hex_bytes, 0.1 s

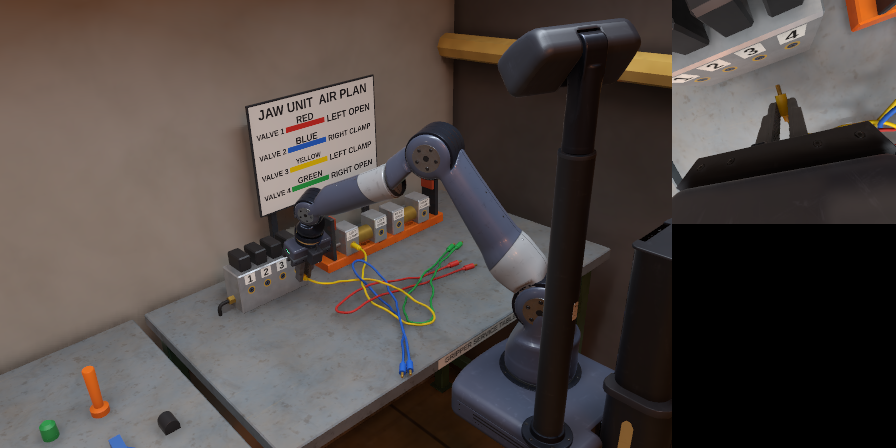R -136 778 1333, -19 95 26, 80 0 60, 14. Base. Camera 868, -3 43 90, 100 7 0

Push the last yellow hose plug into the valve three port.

82A7AB86F8038087F0FFF800800800
